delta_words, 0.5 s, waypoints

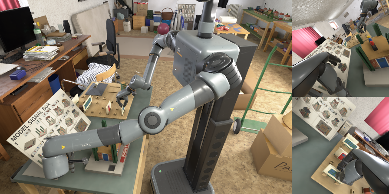R -157 747 980, 0 100 -1, -99 0 13, 1, tips 17 36 123, 24 54 125, 6 54 124, -13 40 63. L -332 674 492, -10 96 25, 34 27 -90, 96, tips 17 13 122, 29 -106 123, 6 -107 125, -18 -107 121. Base. Camera 829, 1 57 82, 100 -1 0

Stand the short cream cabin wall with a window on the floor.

R up 11 close 1t501508497i500495498m500498499r500501494 L right 0 B500500500
